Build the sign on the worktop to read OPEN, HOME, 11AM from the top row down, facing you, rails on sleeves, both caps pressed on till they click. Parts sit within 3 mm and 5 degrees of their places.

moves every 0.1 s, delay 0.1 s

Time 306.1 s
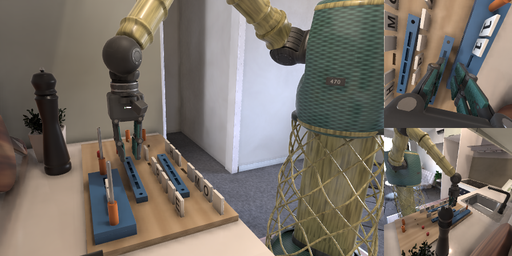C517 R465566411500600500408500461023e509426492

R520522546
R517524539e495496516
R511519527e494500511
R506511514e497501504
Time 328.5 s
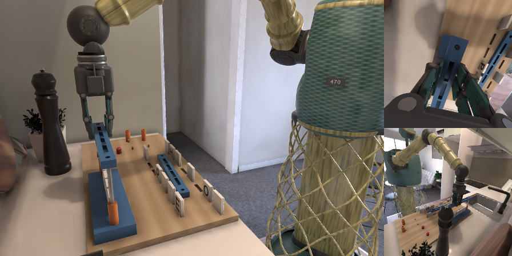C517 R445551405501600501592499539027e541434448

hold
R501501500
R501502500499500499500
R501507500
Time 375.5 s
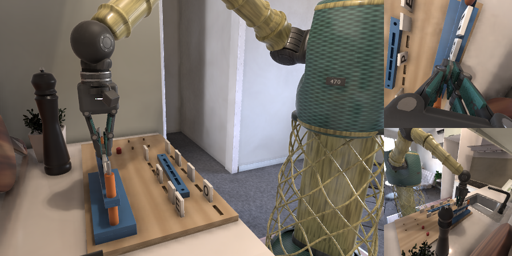C517 R450558396500600500408500461007e507437481

R500501501
R500503500
R500504500
R500505499
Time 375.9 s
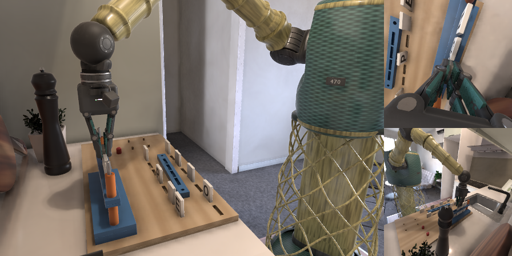C517 R450559396500600500408500461007e506437481

R501505500
R501505500
hold
hold
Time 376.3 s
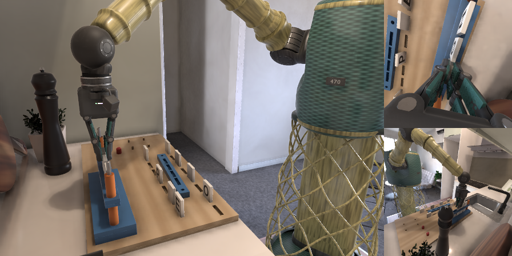C517 R450561396500600500408500461007e506438481

hold
hold
hold
R501501500501500500516
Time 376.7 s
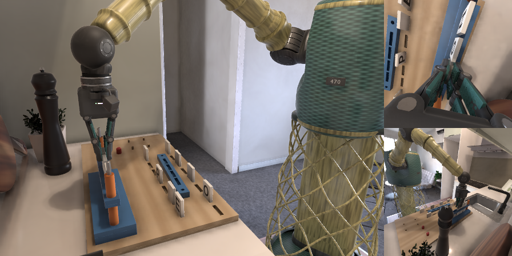C517 R450561396500600500408500461007e506438481

hold
R500501499500500500500
R500500500
hold
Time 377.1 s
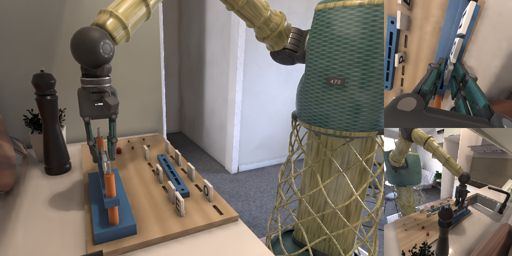C517 R450561396500600501408500461023e506439480

R501496500
R501492499
R501486500
R503481500
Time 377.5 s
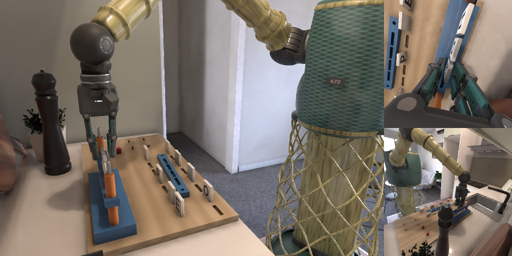C517 R450558396500600501408500461023e507437481

R513484500
R524492499
R538501496
R547507492
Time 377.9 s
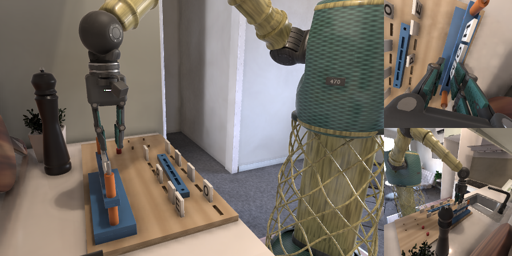C517 R459554395500600500408500461023e511430482

R552517488
R552526483
R550534478500500499500
R546536475
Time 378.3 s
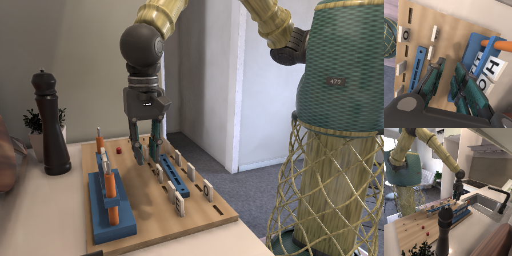C517 R481564388500600501408500461023e520429472

R540533480
R532528486
R519518493
R508509497
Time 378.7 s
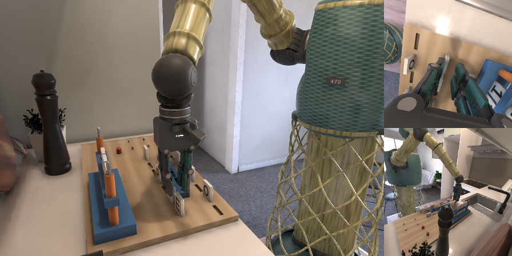C517 R495576382500600501408501461023e525433462

R502503500
hold
hold
hold
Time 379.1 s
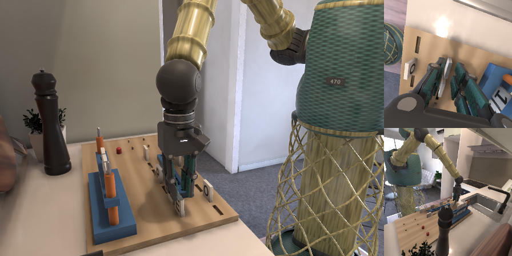C517 R495576382501600500408501461023e525433462

hold
hold
R500501500
R499501500
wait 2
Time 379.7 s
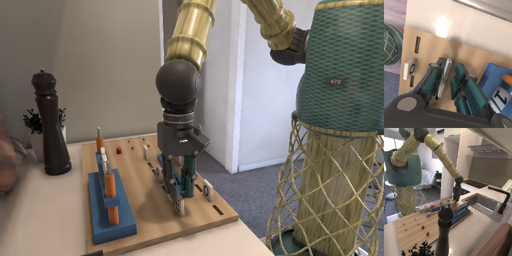C517 R495576382501600500408501461023e525434462

hold
R500504500
R500509500
R500513500
R500513500
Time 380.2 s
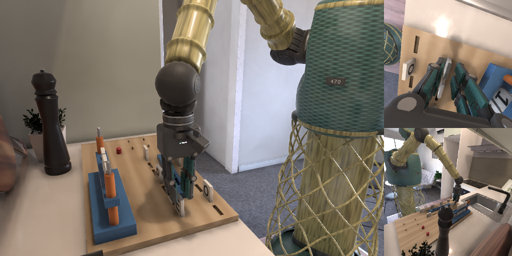C517 R495579382501600500408501461023e524436461

R501511500
R501507500
R500503500
hold
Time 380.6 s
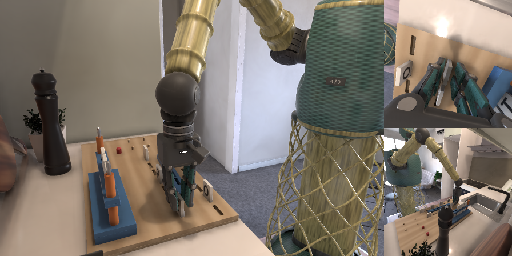C517 R495583382501600501408501461023e524438460

R500500500500500500477
hold
R501501500
hold
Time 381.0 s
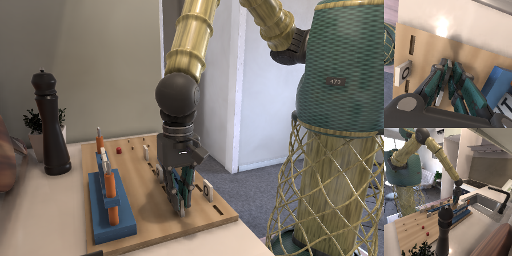C517 R495583382501600501408501461007e524438460

hold
hold
R500498500
R500493500
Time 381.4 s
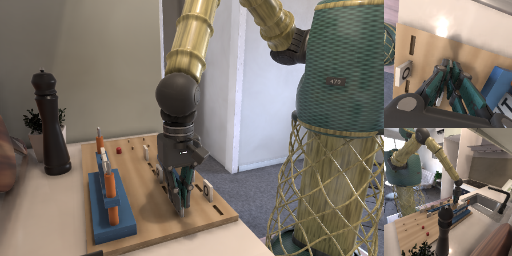C517 R495583382501600501408501461007e524437460

R499481500500501500500
R498470501500504500500
R493462505500514500500
R486460510500526500500
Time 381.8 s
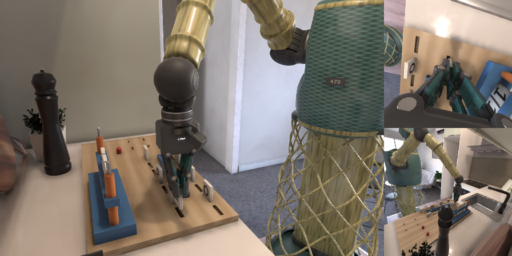C517 R493571382501600500405501470007e526430464

R481459515501537499500
R478459520501546500500
R478459524500550500500
R479461525500551500500e521474510
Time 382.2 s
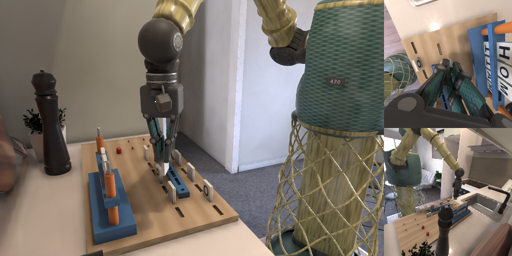C517 R484554390501600500405501532007e534418468

R478468525501551500500
R477479524501551500500
R475490521501551500500
R473497518500551500500
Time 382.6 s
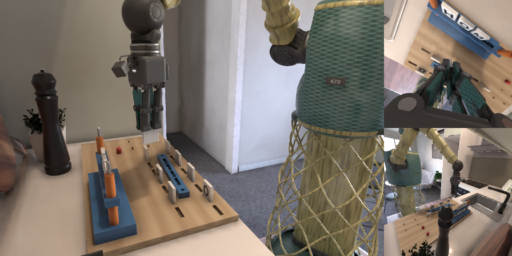C517 R474543401502600501454500589007e542412469

R470501515500550500500
R468501511500550500500
R468501508501551500500
R469501505501551501500
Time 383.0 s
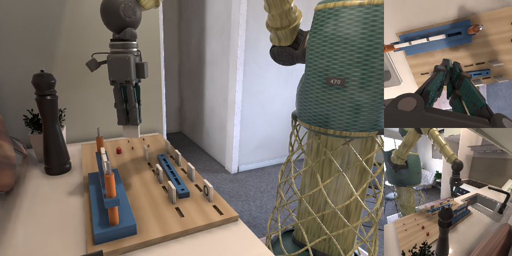C517 R461544406502600501528499596007e543418461

R469501503500550501500
R469503502500549501500
R473512501500542500500
R480521500500532500500
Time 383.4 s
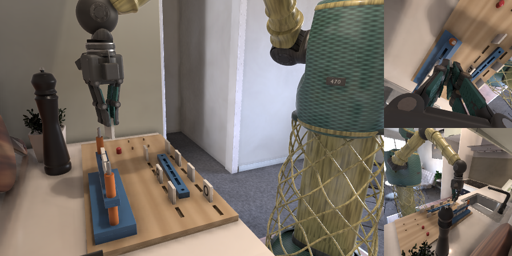C517 R448546407502600501584498555007e542428452

R488526499500519501500
R496525499500508501500
R500518500
R501511501
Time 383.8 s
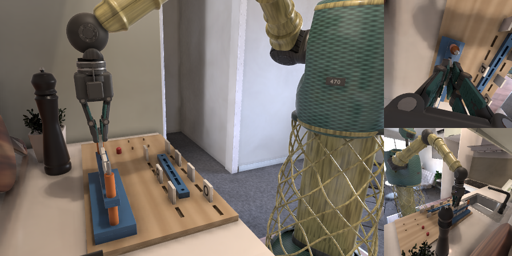C517 R444556407502600501592498539007e539436449

hold
hold
hold
hold
hold
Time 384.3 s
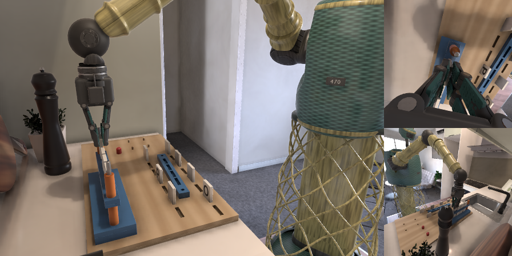C517 R445557407501600501592498539007e539436449

R500501500
R501503499500501499500
R501505499
R501505499500500499500
R500505499
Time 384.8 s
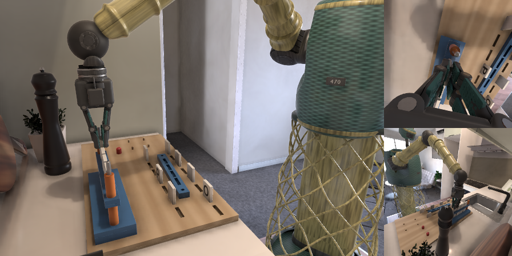C517 R445558407503600501592497538007e538437448

R500506500
R500506500
R501506500
R501506500
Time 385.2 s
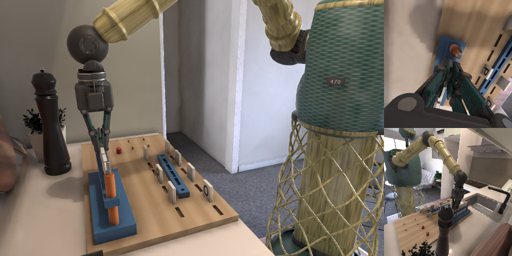C517 R445561407503600501592497539007e537438448

hold
R500501500
hold
hold
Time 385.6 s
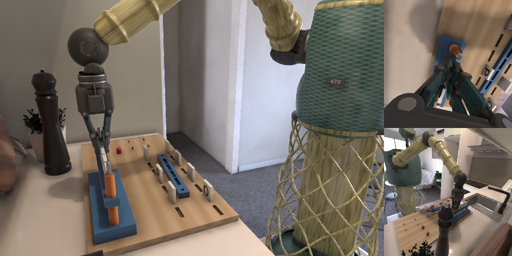C517 R445561407503600501592497539007e537439448

hold
hold
R500501500500500500516
hold
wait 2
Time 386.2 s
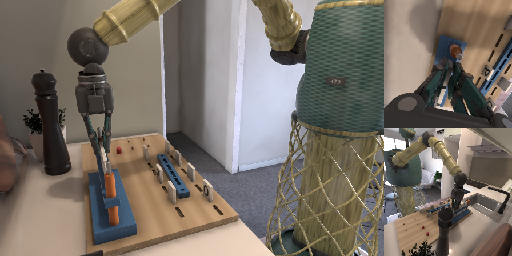C517 R445562407503600501592497539023e537439448

R501499500
R501496500
R501492500
R501485500
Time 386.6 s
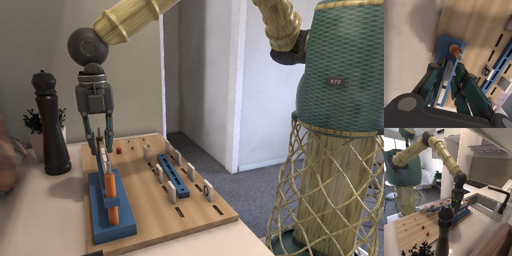C517 R445561407503600501592497539023e537438448

R503481500500500500515
R512484501500501500500
R523491501
R537500502500501500500
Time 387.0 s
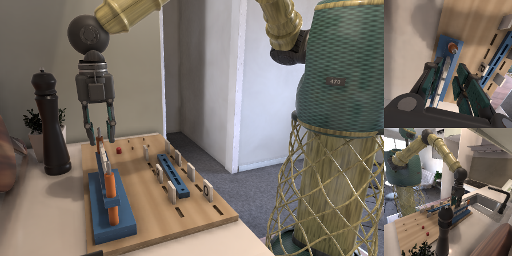C517 R448554407503600501593497538038e542432449

R546506502500502501500
R552516503
R553524503501502500500
R552532504501502500500e521493495
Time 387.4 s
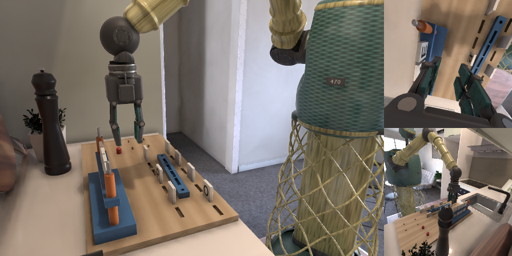C517 R468558408502600500593498536038e556426446

R550536503500502500500e513495498
R544537503e508500496
R536536503500501500500e498503499
R523533501e490506500
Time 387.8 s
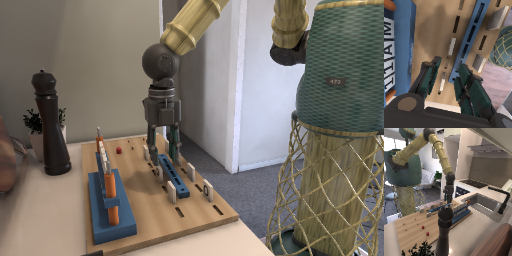C517 R488573410501600501594499534038e560425445

R511527501e489510497
R503517500e493508496
R501509500e496505498
Re498502500
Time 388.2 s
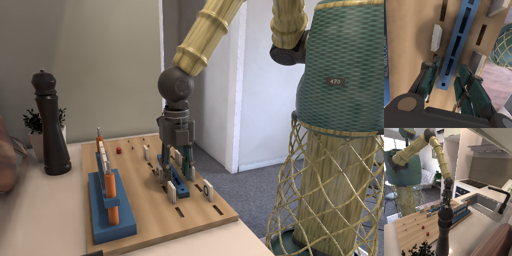C517 R493583410501600501594499533038e557428444

hold
R500500500
hold
R500501500
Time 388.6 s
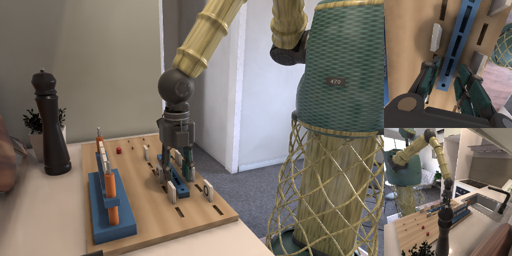C517 R493583410501600501594499533038e557428444

R500503500
R500507501
R501510501
R501512500
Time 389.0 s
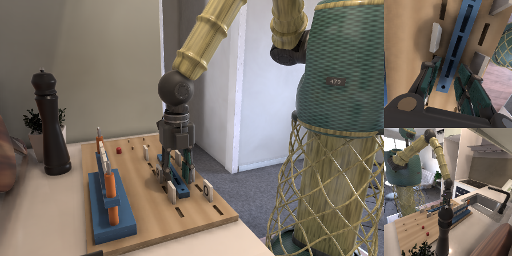C517 R493585410501600501594498533038e556430443

R500509500
R500506500
hold
hold
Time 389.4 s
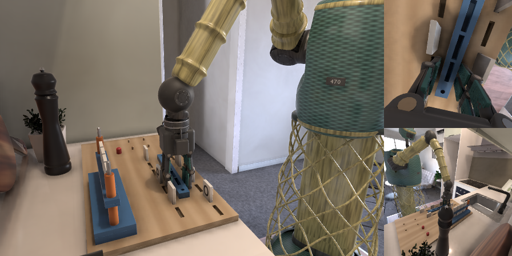C517 R493588410501600501594498533038e554432442

R500500500500500500462
R500501500
hold
hold
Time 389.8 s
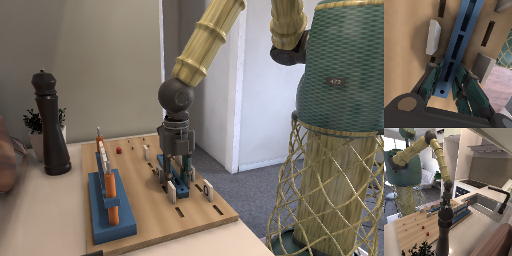C517 R493588410501600501594498533027e554432442

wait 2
R501498500
R501493500
R500482500
R500471500
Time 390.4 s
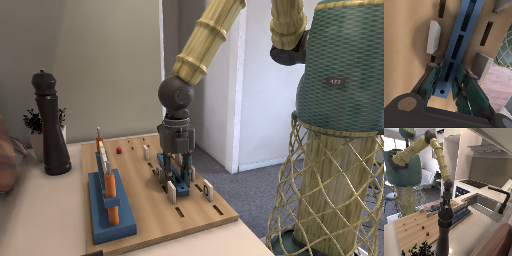C517 R493585410501600501594499533027e556429443

R500463500
R499460498
R494460493
R487460485
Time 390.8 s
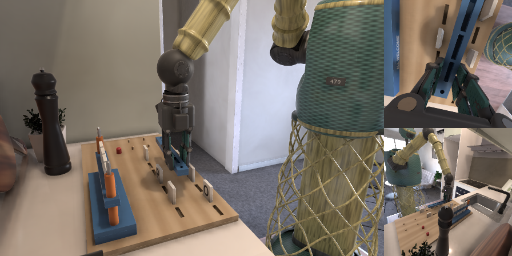C517 R492568409501600500594499533027e562421447

R476459474501499500500
R467460465501498500500
R462463459500498500500
R460466457499498500500
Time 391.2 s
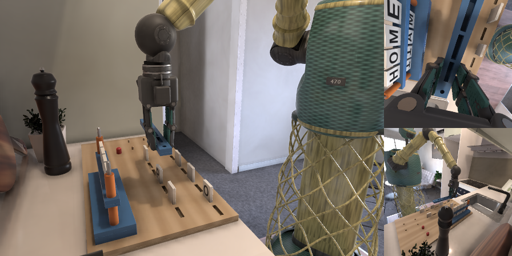C517 R478551395502600502594498535027e561422446

R461475457499498500500
R462485459499498501500
R468497465499498501500
R476504473
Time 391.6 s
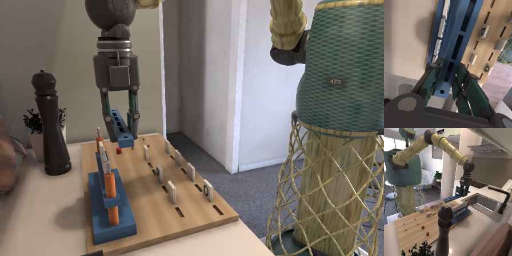C517 R462544378502600501593498538027e550435443

R486507485
R494508494500499501500
hold
R501502499500500500500
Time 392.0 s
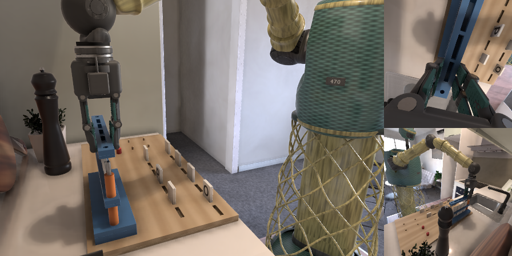C517 R458546374501600501592499539027e546441441

hold
hold
R501501500
R501502500
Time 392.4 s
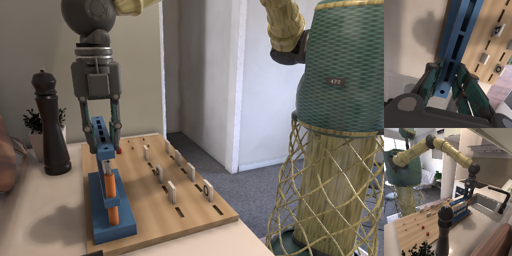C517 R458546374501600501592498538027e546441441

R501504500
R501505500
R501506500
R501505500
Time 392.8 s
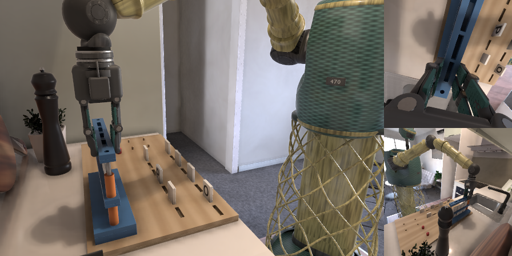C517 R458548374501600501592498538027e546441441

R500505500
R500505500
R500505500
hold
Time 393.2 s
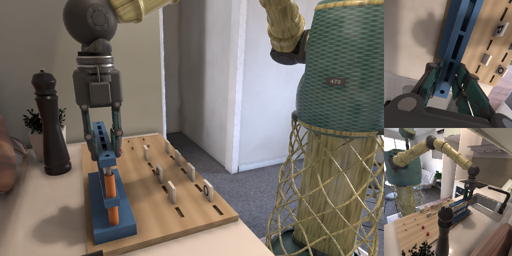C517 R458550374501600501592498538027e545442440

R500501500
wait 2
R500503500
R500506500
R500510500500500500500
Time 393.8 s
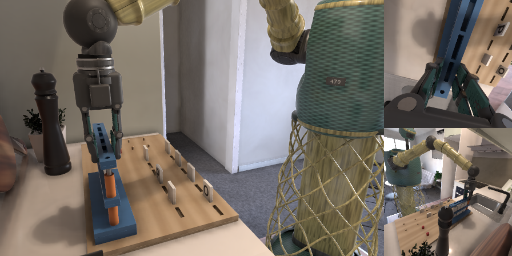C517 R458552374501600501592498538027e545443440

R500511500
R500509500
R500505500500500500514
R500502500
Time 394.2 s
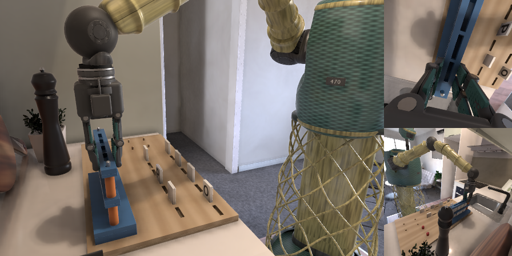C517 R458555374502600501592498539028e544445440

hold
hold
hold
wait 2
R500496500
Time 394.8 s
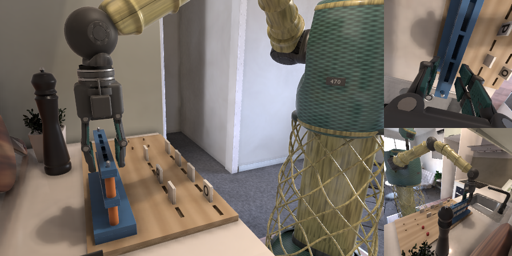C517 R458556374502600501592498539042e544445440

R501491500
R504484501
R510480504500500500481
R522486510
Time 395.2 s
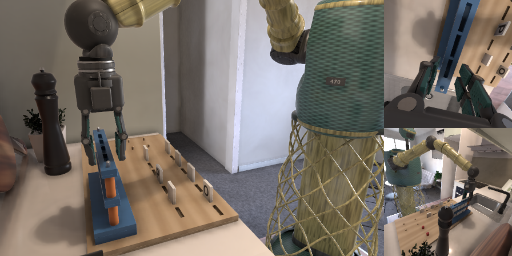C517 R460550374502600501592498539041e547441441

R534496515
R544506519
R549515521e524470510
R550526522e518475510
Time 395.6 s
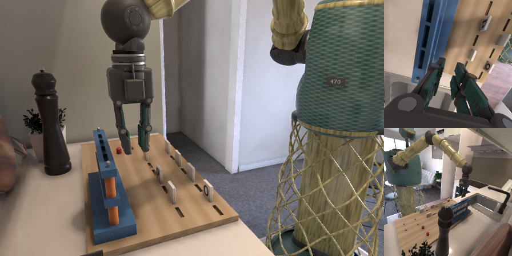C517 R478551382501600501592499539023e558428443

R550535523e509481510
R551540522e508488506
R550540521e512493501
R546537520e508497500
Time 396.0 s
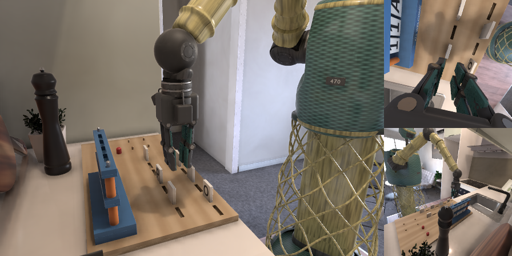C517 R499567391501600501592499539023e563422446

R539530516e500497503
R525520511e498498502
R513511506e499500500
R505505502
